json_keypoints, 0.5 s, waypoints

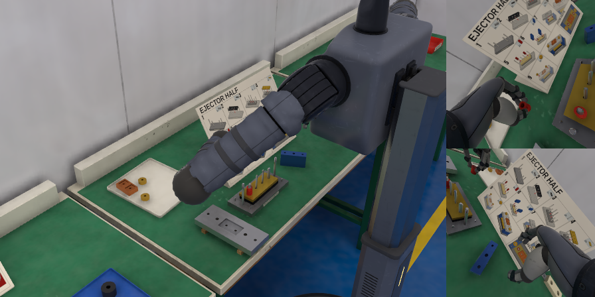R 401 -262 141, 0 0 -100, 86 51 0, 70, tips 15 4 124, 24 89 125, 6 89 125, -10 41 66, -21 39 60. L 445 105 106, 2 -1 -100, -84 54 -2, 11, tips 14 -32 124, 25 -57 126, 6 -59 125, -10 -43 56, -22 -42 51. Base. Camera -441 1094 1115, 54 -62 -57, -76 -66 0
{"right": {"points": [400.5, -262.3, 260.8, 361.9, -284.9, 140.7, 439.8, -239.2, 141.0], "thumb": [15.0, 3.9, 124.2], "index": [24.0, 88.9, 125.2], "middle": [5.8, 89.5, 125.5], "ring": [-9.7, 40.7, 65.6], "little": [-21.1, 38.8, 59.8]}, "left": {"points": [442.6, 105.5, 225.7, 432.2, 113.0, 105.4, 458.1, 96.3, 106.1], "thumb": [14.1, -32.2, 124.3], "index": [25.0, -57.4, 126.2], "middle": [6.0, -58.6, 124.7], "ring": [-10.0, -42.5, 55.9], "little": [-21.7, -41.7, 51.1]}, "base": [0.0, 0.0, 0.000]}

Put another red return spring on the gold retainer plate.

{"right": {"points": [400.3, -262.3, 260.9, 361.8, -285.0, 140.7, 439.6, -239.3, 141.1], "thumb": [15.0, 3.9, 124.1], "middle": [5.7, 90.1, 125.5], "ring": [-9.7, 40.8, 65.2], "little": [-20.8, 38.7, 59.8]}, "left": {"points": [368.5, -10.6, 282.1, 362.2, -6.1, 162.0, 379.0, -16.9, 162.3], "thumb": [17.1, -49.3, 118.5], "index": [22.2, -47.2, 122.5], "middle": [5.7, -52.3, 121.9], "ring": [-10.1, -42.6, 55.7], "little": [-21.2, -41.3, 51.3]}}
